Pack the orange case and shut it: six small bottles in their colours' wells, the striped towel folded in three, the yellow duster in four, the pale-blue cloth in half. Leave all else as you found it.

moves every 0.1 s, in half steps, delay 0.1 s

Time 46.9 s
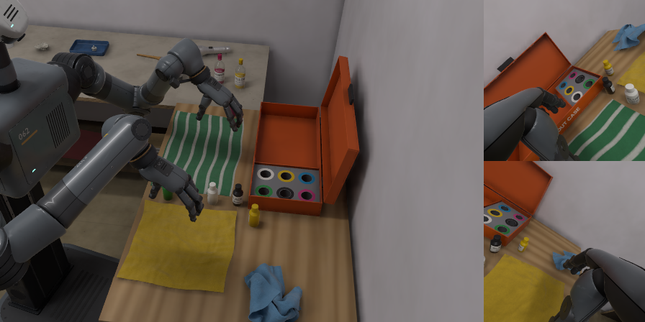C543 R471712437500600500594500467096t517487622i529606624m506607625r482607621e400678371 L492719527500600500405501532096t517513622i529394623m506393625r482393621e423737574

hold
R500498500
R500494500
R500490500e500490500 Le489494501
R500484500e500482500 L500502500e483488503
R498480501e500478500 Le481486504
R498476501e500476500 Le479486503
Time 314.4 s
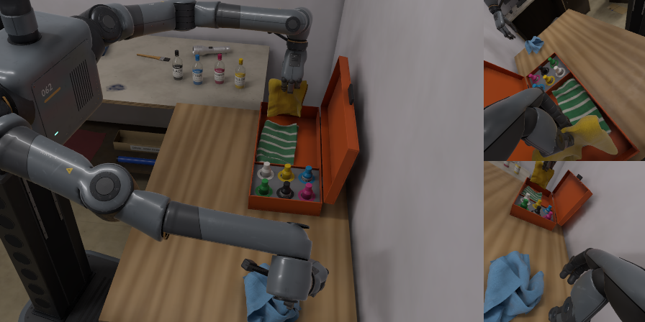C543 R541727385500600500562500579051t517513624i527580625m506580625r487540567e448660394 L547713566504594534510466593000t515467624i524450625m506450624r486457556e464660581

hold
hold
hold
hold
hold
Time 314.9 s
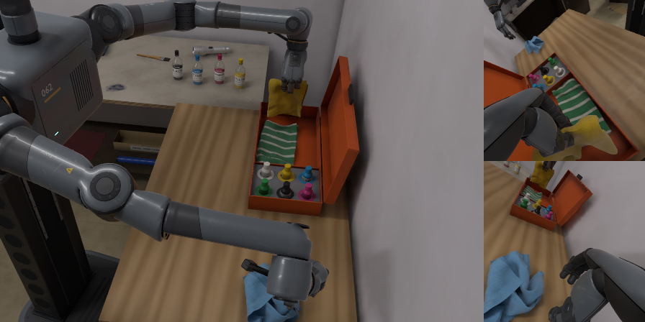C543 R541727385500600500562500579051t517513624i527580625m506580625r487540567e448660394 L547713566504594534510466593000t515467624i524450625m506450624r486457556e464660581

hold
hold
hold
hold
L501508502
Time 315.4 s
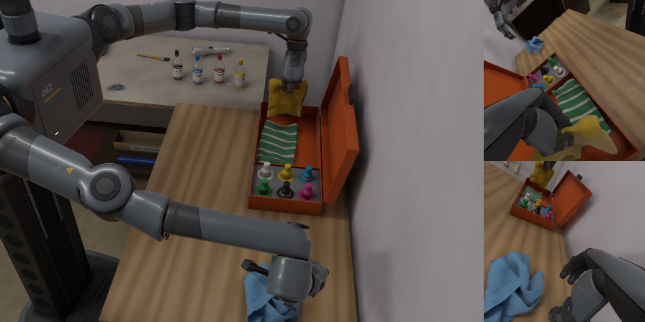C543 R541727385500600500562500579051t517513624i527580625m506580625r487540567e448660394 L547713566504594534510466593000t515467624i524450625m506450624r486457556e464660581

L500518504
L499528507503500501500
L501536511
L501538511503500498500
L500538509
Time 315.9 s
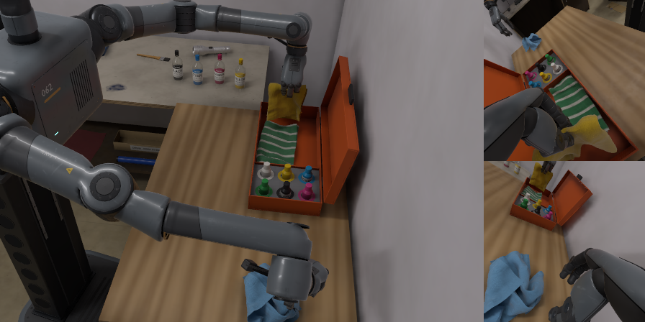C543 R541727385500600500562500579051t517513624i527580625m506580625r487540567e448660394 L547719567504594535510465593000t515467624i524450625m506450624r486457556e464662580

L498538505504500500500
L498538501
L500532491502500499500
L499526487503500498500
L496522481504502500500
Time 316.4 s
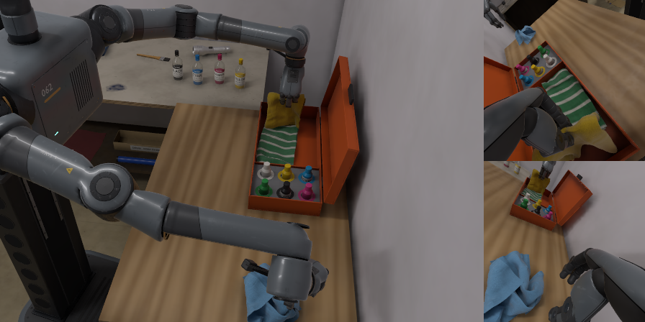C543 R541727385500600500562500579051t517513624i527580625m506580625r487540567e448660394 L547728568504593537510462592000t515467624i524450625m506450624r486457556e464666578

L497520479504502500500
L497520479504500500500
L497520479504500500500
L496520477504500500500
L496518477506500499500
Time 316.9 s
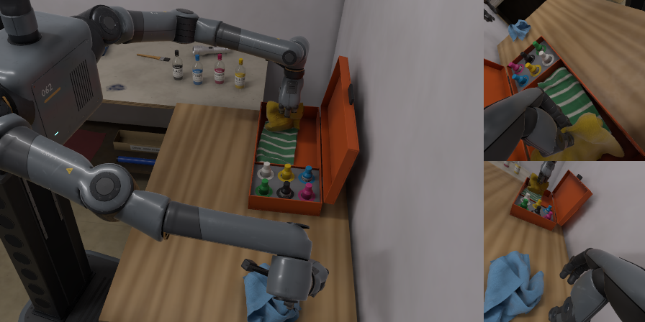C543 R541727385500600500562500579051t517513624i527580625m506580625r487540567e448660394 L547735563505591541511458590000t515467624i524450625m506450624r486457556e464669577

L496518477506500499500
L498518476506500499500
L498520476
L498518476504500500500
L497520479506500499500
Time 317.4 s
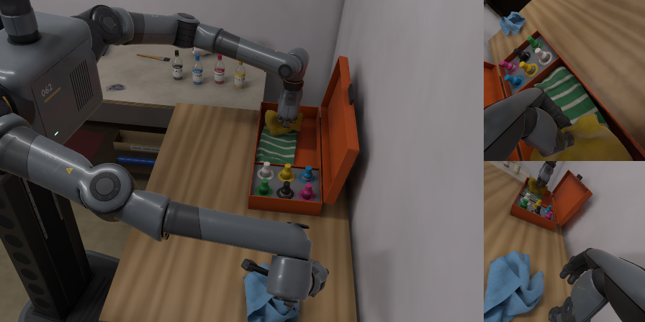C543 R541727385500600500562500579051t517513624i527580625m506580625r487540567e448660394 L546739557506589546510454588000t515467624i524450625m506450624r486457556e465672575

L497518479506500499500
L495518480506500499500
L497518479506500499500
L498518480506500499500
L498518480504500500500
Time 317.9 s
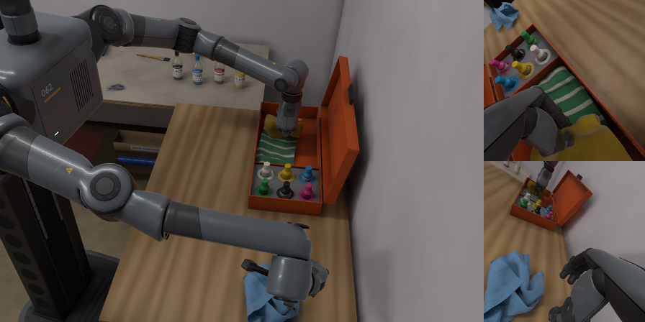C543 R541727385500600500562500579051t517513624i527580625m506580625r487540567e448660394 L545745551506586551510449585000t515467624i524450625m506450624r486457556e466675573

L498518480504500500500
L497518483506500499500
L498518485506500499500
L497516486504500500500
L499510489
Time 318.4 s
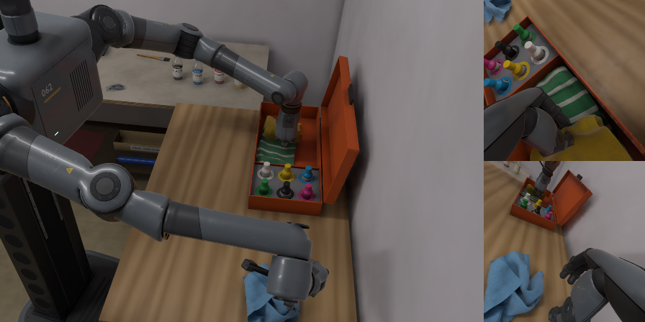C543 R541727385500600500562500579051t517513624i527580625m506580625r487540567e448660394 L545750546507583555509445583000t515467624i524450625m506450624r486457556e467677570

L499508494502500499500
L499506498
hold
L500500500
hold
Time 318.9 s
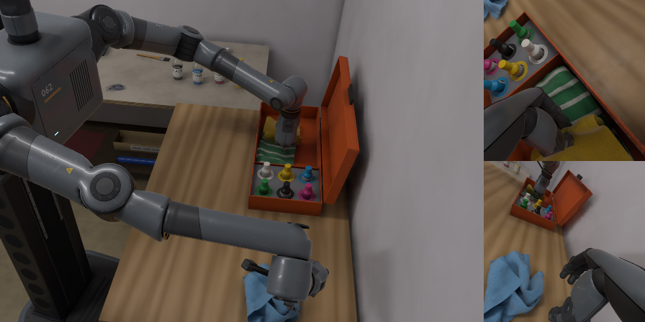C543 R541727385500600500562500579051t517513624i527580625m506580625r487540567e448660394 L545752545507582557509443582000t515467624i524450625m506450624r486457556e467678568

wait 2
L499498498496500500500t503479493i499510496m500506496r500500501
L498496497489500501500t502489497i500500499m500497499r500501505
L500496496480500502500t502501499i501489501m500488501r500502508
L500494496476500502500t501506500i501486501m500485501r500500507
L499494494474500503500t501508500i502483500m500487500r500501505
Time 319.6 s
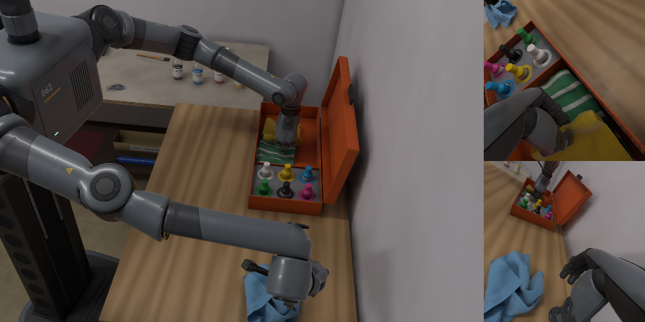C543 R541727385500600500562500579051t517513624i527580625m506580625r487540567e448660394 L545752543506588548510452587005t517465623i524444625m506443624r487459562e466678569

L500496491476500502500i501493499m500494500r500501504
L498498488479500503500t500502500
L499498487480500502500
L498500485483500503500i500501500m500501500
L498500485483500503500e500498500
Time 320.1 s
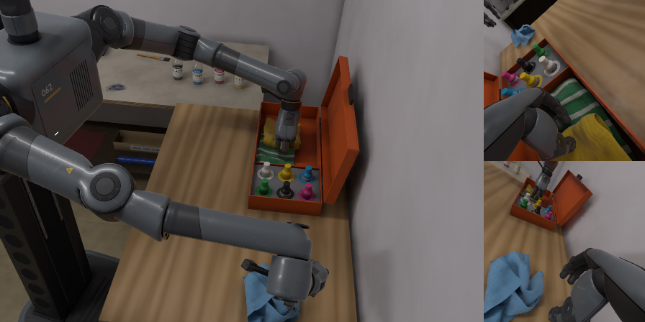C543 R541727385500600500562500579051t517513624i527580625m506580625r487540567e448660394 L544751540504596529511471595022t517472624i525434625m506434624r487460567e465679570

L498500488482500501500
L499496489482500501500
L496490489483500503500
L494480490487498501500
L494474494489496501500
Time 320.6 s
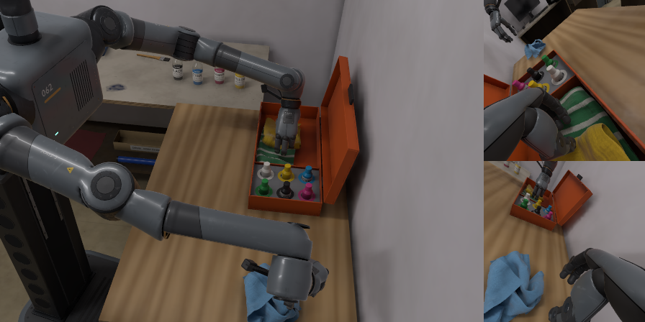C543 R541727385500600500562500579051t517513624i527580625m506580625r487540567e449660395 L544750536502599515511485598021t517472624i525434625m506435624r487460567e465679570

L494472497492496502500
L492470498494494501500
L487468498494492501500
L483458494493482499500
L476452491495472498500
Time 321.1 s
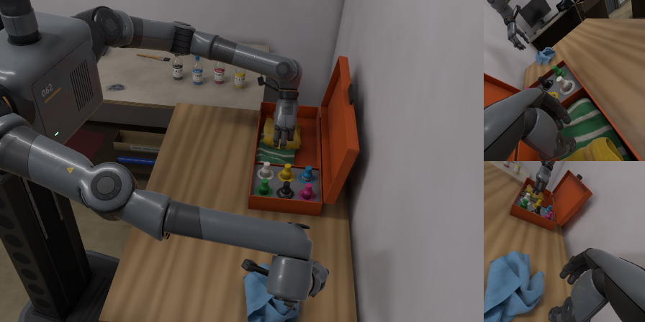C543 R541727385500600500562500579051t517513624i527580625m506580625r487540567e449660395 L541742534500600507505493600021t517472624i525434625m506435624r487460567e462678575

L470448487495468498500
L469448486495468498500
L470450487494468501500
L472452486494468501500
L477460488496474500500
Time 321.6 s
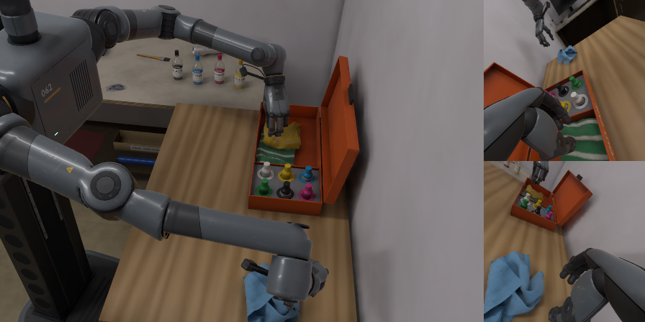C543 R541727385500600500562500579051t517513624i527580625m506580625r487540567e449660395 L533728531500600502475498597021t517472624i525434625m506435624r487460567e450671588

L482472492497482499500e477470520
Re498502497 L491486496497490499500e488480511
hold
L500500500
hold
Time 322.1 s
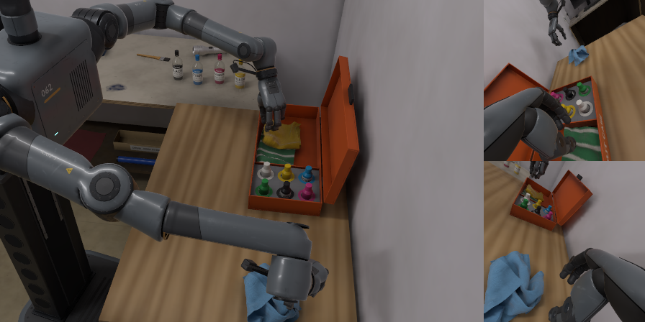C543 R541727385500600500562500579051t517513624i527580625m506580625r487540567e448660394 L530723529500600500463500593021t517472624i525434625m506435624r487460567e444665593

Rt500503500i500497500m500497500 L499500498t500503500i500497500m500497500
R496500505497500502500t500508500i499492500m500492500e489512476 L496500484t500508500i501492500m500491500
R491502512491498505500t500502500i500499500m500499500e476522458 L495500466t500510500i501490500m500489500
R485508518487498510500t500508499i500496499m500497499r500500499e475522464 L493500447t500508500i501492500
R482510524484496512500t500503500i500496500m500496500r500501500 L490500430
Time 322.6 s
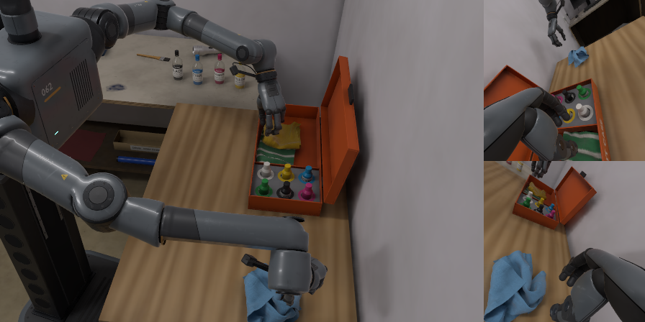C543 R540727386497600496561505579042t517518624i526576625m506576625r487540567e446662390 L529723525500600500463500593038t517480624i526426625m506425624r487460567e445666592

R482508529482496513500t500504500r500500501 L489500424
R482508529482496513500t500503500i500497500m500496500r500500501 L489500424
R483508526482496513500t500505500r500500499 L490500425
R482510524483496514500t501512498i500495499m500495499r500500497 L490502425500500500500
R482512524482496513500t500501500i500499500m500499500r500500499 L489504424
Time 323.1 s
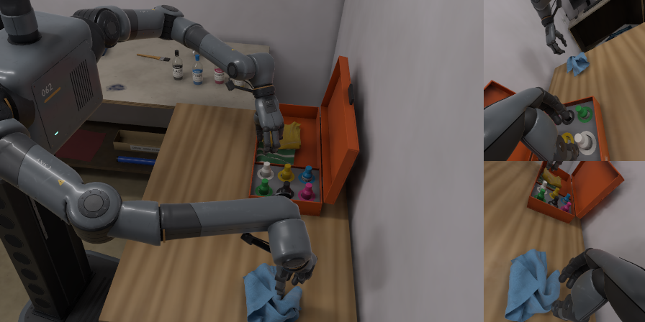C543 R535729392487597481557523579031t517523624i526571624m506571624r487540567e443665386 L526723506500600500463500593043t517483624i526423625m506423624r487460567e451671587

R481514527482496513500t500506498i500496499m500496499r500500499 L489506424
R478518526482496513500t499495501i500501501m500501501r500500502 L492508424
R478518526484496512500 L493512426
R478522526484496512500i500502501 L494514425
R477524524481494511500 L494514425
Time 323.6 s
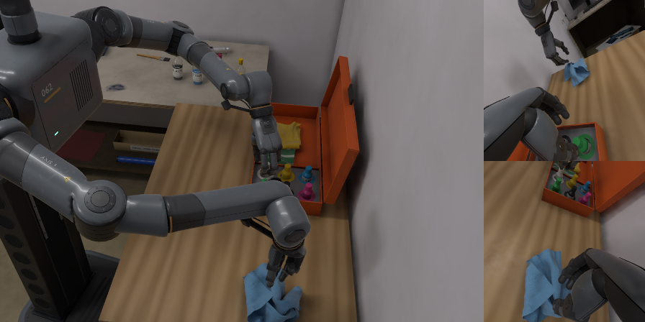C543 R529734399476590463549544575027t517526623i526569625m506569625r487540567e444666389 L524725484500600500463500593043t517483624i526423625m506423624r487460567e459679577

R480524525481494511500 L494514425
R479522524482496513500 L493514428
R483518519485496511500 L494512441
R487514514490498506500 L497508458500500500500
R492506507495498503500 L499504478
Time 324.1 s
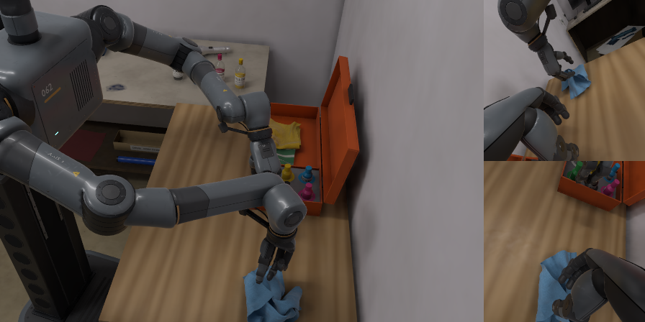C543 R523739404469580448541560568028t516525624i526569625m506569625r487540567e446668394 L522729465500600500463500593043t517483624i526423625m506423624r487460567e465686564

R497502502
hold
L498500501
hold
hold
L504498519500504500500t500494500i500505500m500505500
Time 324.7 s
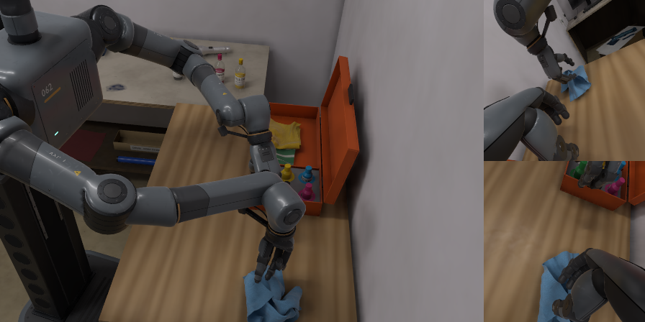C543 R523740405469579447540562568028t516525624i526569625m506569625r487540567e446668395 L522729464500600500463500593043t517483624i526423625m506423624r487460567e466687562

L507494540501506502500
L509492564503508501500i500505500m500505500
L511490581503510501500t500497500i500502500m500501500r500500499
L511490588503512501500t501491498i500504499m500504499r500500497
L513490587503514501500t500498500i500502500m500501500r500500499
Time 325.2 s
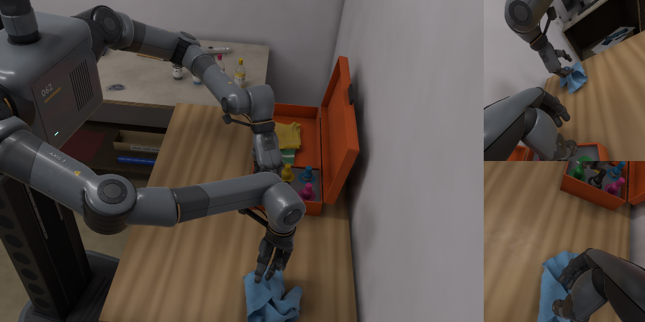C543 R523740405469579447540562568028t516525624i526569625m506569625r487540567e446668395 L524728476500600502469498595032t517477624i526429625m506428624r487460567e464682570

L514492586505514502500t500502500i500500501r500500501
L515494588505512502500i500499501
L518498589505512502500i500499500
L520502588505514502500
L521504585505516502500
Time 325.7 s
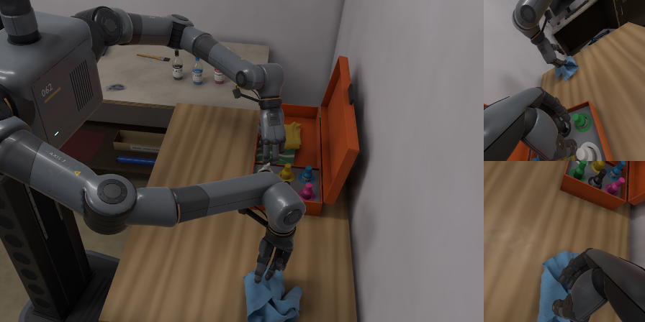C543 R523740405469579447540561568028t516525624i526569625m506569625r487540567e446668395 L528726500500600505481495598031t517477623i526430625m506430624r487460567e459674580

L522506584507516501500
L522510584507516501500
L522510584507516501500
L523510586507516501500
L524512583507516501500
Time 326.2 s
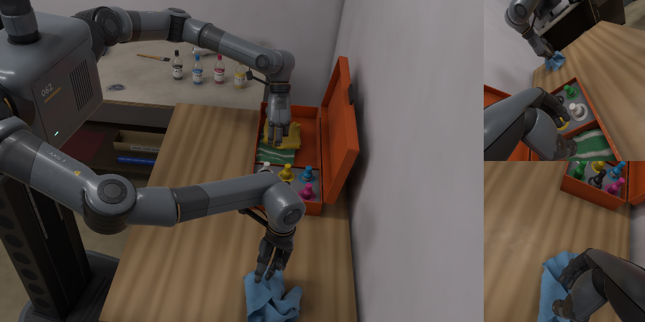C543 R523740405469579447540561568028t516525624i526569625m506569625r487540567e446668395 L534728524500599511496489599031t517477623i526429625m506430624r487460567e458670582

L522520575507516501500
L518530564507514501500
L512540546504510500500
L509544527504506500500
L504540516
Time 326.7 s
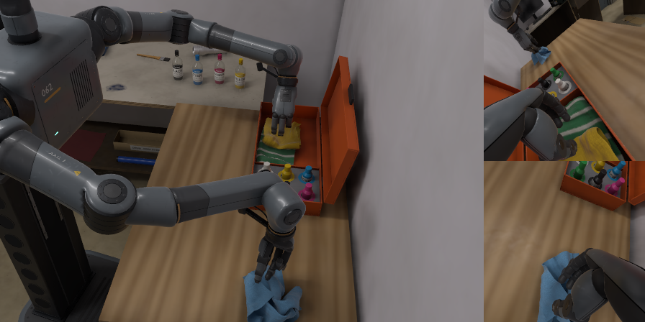C543 R523740405469579447540562568028t516525624i526569625m506569625r487540567e446668395 L540735542502599516509484598031t517477623i526429625m506430624r487460567e460671580

L502528512502502499500
L501516506
hold
hold
hold
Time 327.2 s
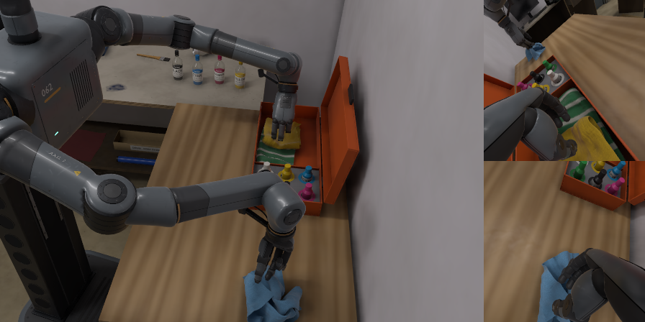C543 R523740405469579447540562568028t516525624i526569625m506569625r487540567e446668395 L541742545502599517511483598031t517477623i526429625m506430624r487460567e461674578

hold
L496504498506500499500t500498500i500503500m500502500e500492504
L492508493511500499500t500496500r500500499
L486512487515500498500t500498500r500500499
L483518487520500498500t500495499i500503499m500502499
L483520487522500499500t500500501i500500499m500501500r500500501
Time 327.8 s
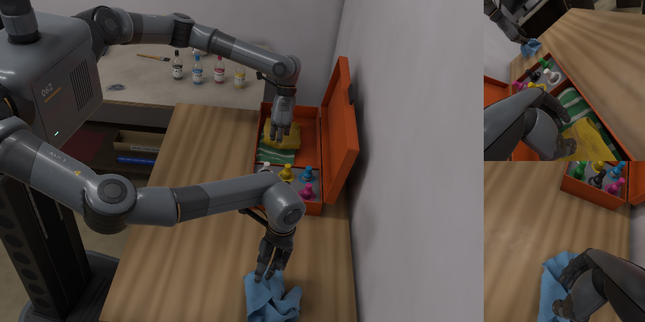C543 R523740405469579447540562568028t516525624i526569625m506569625r487540567e446668395 L539743544503597524511476596026t517474623i525432625m506431624r487460566e461673579

L485522490520500498500t500501500i500499500r500500501
L490522494512500498500
L495522498t500501500
L497516499
L498512501
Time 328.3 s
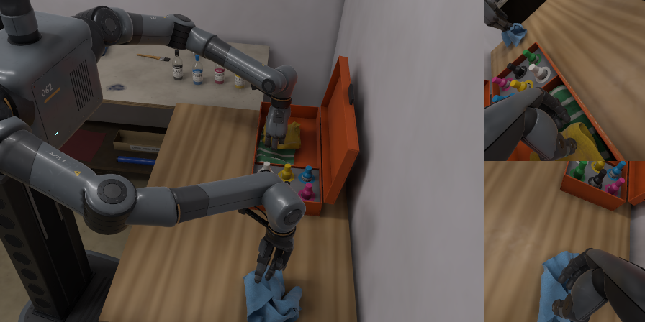C543 R523740405469579447540562568028t516525624i526569625m506569625r487540567e446668395 L536749542505593537510462592026t517475623i525431625m506432624r487460567e460674578

hold
L500502500
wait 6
L500498500
hold
hold
hold
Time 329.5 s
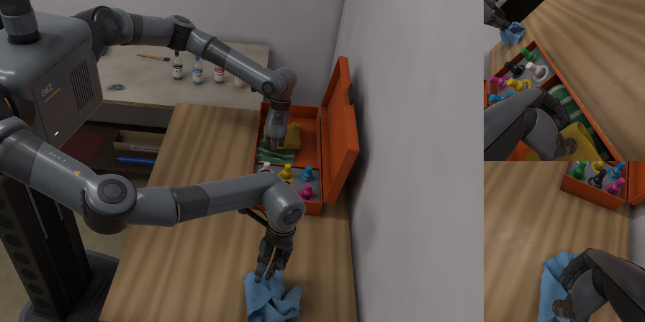C543 R523740405469579447540562568028t516525624i526569625m506569625r487540567e446668395 L536750542505593537510463592026t517475624i525431625m506432624r487460567e460675578

L499502498t500495500i500505500m500504500
hold
L501504497t500495500i500505500m500504500
L501504497t500496500i500505500m500504500
L498504497t500496500i500505500m500504500
L499502498t500496500i499505500m500505500
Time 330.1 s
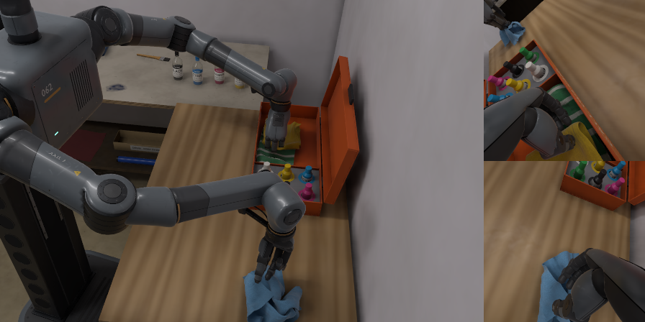C543 R523740405469579447540562568028t516525624i526569625m506569625r487540567e446668395 L536751542505593537510463592015t517469624i525437625m506437624r487460567e460675578

L499502498t500496500i499505500m500505500
L501502497t500495500i499506500m500505500
L499502498t500495500i499506500m500505500
Lt500495500i499506500m500505500
Lt500495500i499507499m500505500
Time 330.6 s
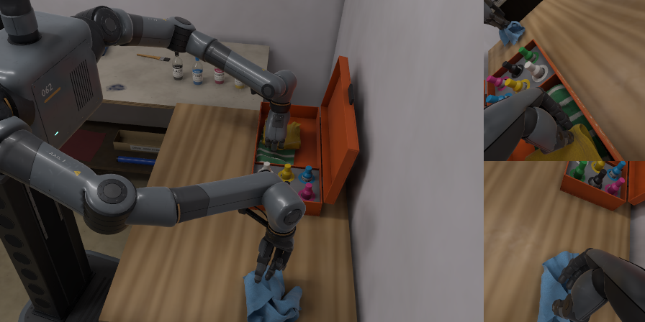C543 R523740405469579447540562568028t516525624i526569625m506569625r487540567e446668395 L536752541505593537510463592001t517463624i524445625m506445624r487460567e460676577

L500500500t500494500m500505500
Lt500492499m500505500
Lt501492498i500506498m500502499
Lt502486496i499509497m500504498r500500498
Lt502482493i499511496m500506496r500500497
Lt502482494i499512496m500506497
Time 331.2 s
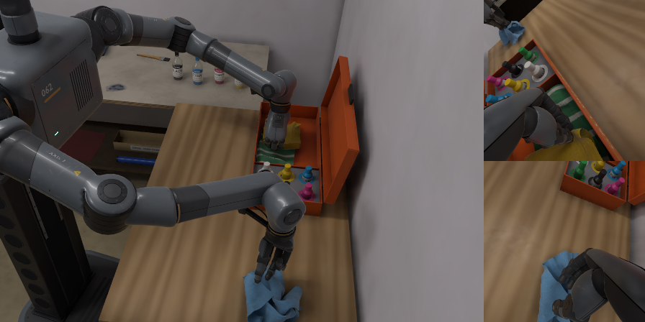C543 R523740405469579447540562568028t516525624i526569625m506569625r487540567e446668395 L536752541505593537510463592000t516461625i524448625m506451625r487460567e460676577

L499496498498500501500r500500497
L500494496496500500500r500500497
L500490496491500500500r500500497
L499488494489500501500r500500497
L500488496491500500500r500500497
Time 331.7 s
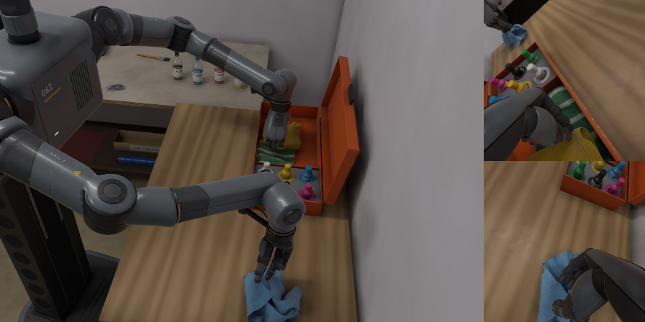C543 R523740405469579447540562568028t516525624i526569625m506569625r487540567e446668395 L536751540504594534511466593000t516458624i524450625m506452624r487460562e460676578

L500492496494500501500
Lr500499498
Lr500499498
Lt501499500i500499500m500497501r500499501
Lr500500505
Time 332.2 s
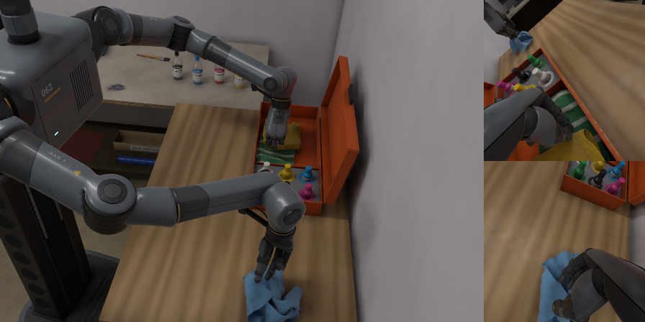C543 R523740405469579447540562568028t516525624i526569625m506569625r487540567e446668395 L536749539503596529511471595000t516458624i524450625m506452624r487459558e460675578

Lt501499499m500498500r500501506
Lr500501506
hold
L499496503497500499500t501502500i500498500m500497501
L500494504496500500500t501508500i501493500m500489501r500500501
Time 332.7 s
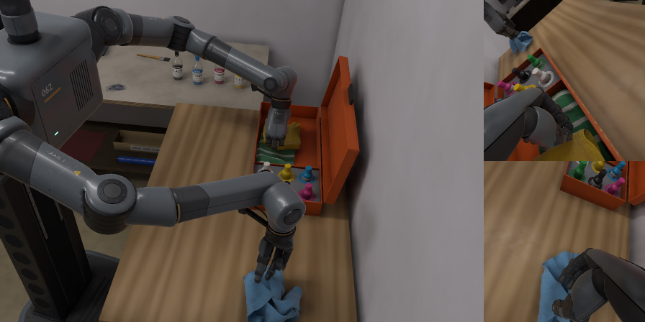C543 R523740405469579447540562568028t516525624i526569625m506569625r487540567e446668395 L536749539503596529511471595000t516459624i524448625m506449624r487460565e460675578

L501490506494500501500t501514500i501486501m500487501r500500501
L502488508491500500500t500513500i501486501m500486500r500500501
L503488510491500500500i501490500
L501490511491500500500i500496499
L501496511
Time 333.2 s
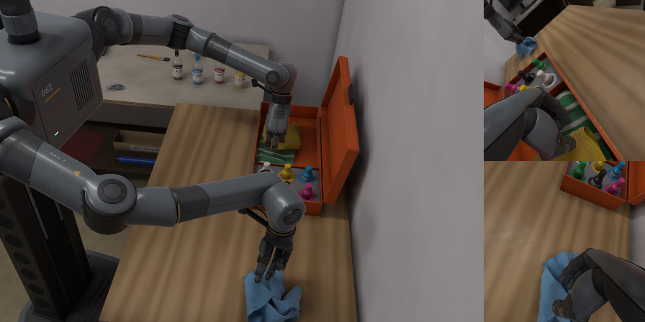C543 R523740405469579447540562568028t516525624i526569625m506569625r487540567e446668395 L537747541503597523511477597023t517473624i525433626m506433625r487460566e459675579

L501506511498500501500
L501512506
L499518503
L500520500
L500520500
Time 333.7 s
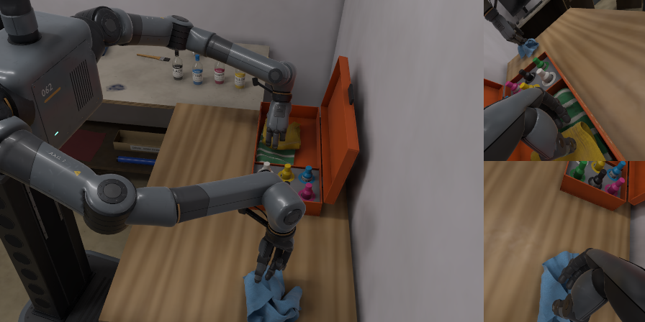C543 R523740405469579447540562568028t516525624i526569625m506569625r487540567e446668395 L537749543502598520511480597026t517474624i525432625m506432625r487460566e459675579

L501516502
L498512501
hold
L500502500
hold
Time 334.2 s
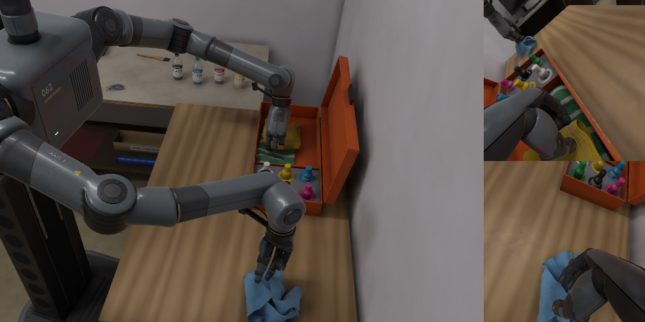C543 R523740405469579447540562568028t516525624i526569625m506569625r487540567e446668395 L537753543502598520511479597026t517474624i525432625m506432625r487460566e459677578

hold
L499500498t500497500i500503500m500502500
L498500497t500493500i499506500m500506500
L499502494
L499502494t500494500i499506500m500506500
L499500494t500495500i499506500m500506500
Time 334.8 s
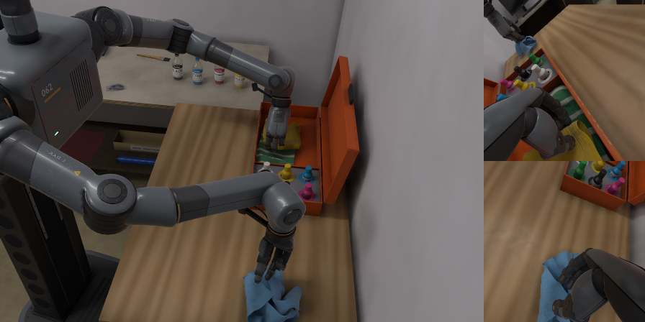C543 R523740405469579447540562568028t516525624i526569625m506569625r487540567e446668395 L537753542502598520511479597016t517469624i525437625m506436625r487460566e459677577

L499500494t500495500i499506500m500506500
L499502494t500495500i499507500m500506500
L499502494t500495500i499507500m500506500
Lt500494499i499507499m500506499
Lt500494499i499507498m500506499
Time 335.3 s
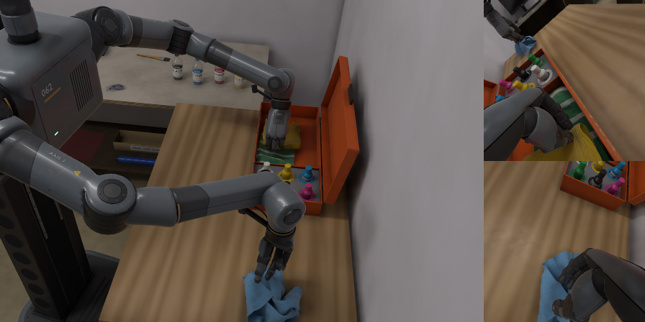C543 R523740405469579447540562568028t516525624i526569625m506569625r487540567e446668395 L536753541502598520511479597000t517462624i524446626m506445625r487460566e459678577

Lt500494500m500506500
Lm500504500
Lt501495499i500502499m500502499
Lt502488496i499507498m500506497r500500499
Lt503482493i499510496m500508495r500500497
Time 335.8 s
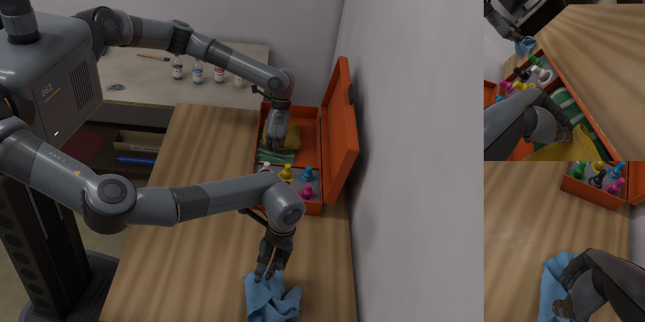C543 R523740405469579447540562568028t516525624i526569625m506569625r487540567e446668395 L536753541503598520511479597000t516459625i524449625m506450625r487460566e459678577

Lt503481493i499511496m500509495
Lr500500497
Lr500500497
L501498497r500500497
L500494496m500508496r500500497
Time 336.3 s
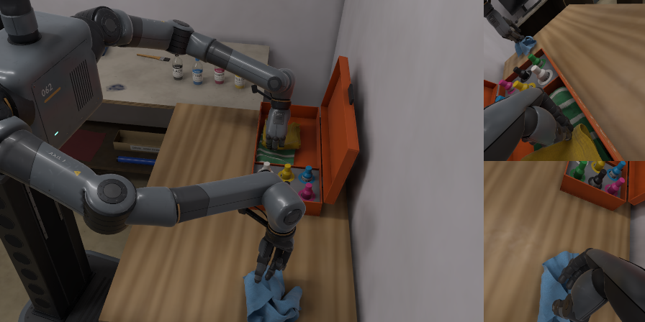C543 R523740405469579447540562568028t516525624i526569625m506569625r487540567e446668395 L536753541503598520511479597000t515458624i524450625m506452625r487460562e459678577

L499492494r500500497
L499490494
L500490496r500499498
L500492496
L499494494r500499499
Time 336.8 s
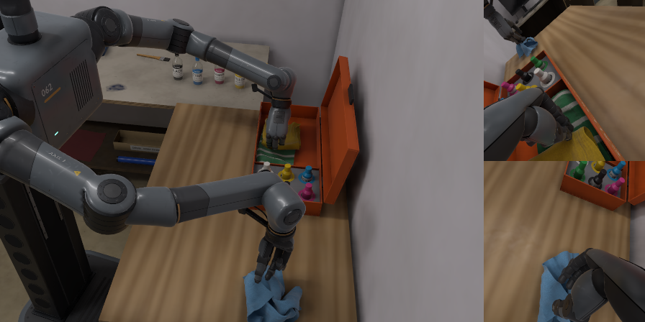C543 R523740405469579447540562568028t516525624i526569625m506569625r487540567e446668395 L536751539503598521511479597000t516458624i524450625m506452625r487459558e459677577

L498494497r500499499
Lr500499499
L500500500t501500500i500499500m500497500r500500503
Lt501501499i500498500m500496500r500501506
Li500498500r500501507
